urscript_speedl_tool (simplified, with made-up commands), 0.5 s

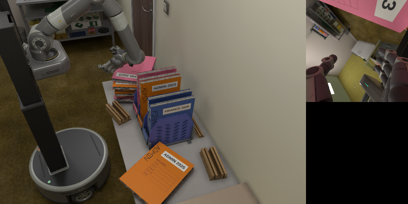R -282 903 1411, -71 43 56, -33 50 -80, 119, tips 0 -72 176, 30 70 178, 0 70 178, -30 70 178. Base. Camera 1181, 1 67 74, 100 -1 0

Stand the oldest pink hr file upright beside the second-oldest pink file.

speedl(in_tool([0.000, -0.016, 0.018, -0.32, -0.11, -0.63]), a=5)
rq_move(41)
set_thumb([0.000, -0.005, 0.000])
set_index([0.000, 0.005, 0.000])
set_middle([0.000, 0.005, 0.000])
set_ring([0.000, 0.005, 0.000])
set_base([0.000, 0.000, 0.000])
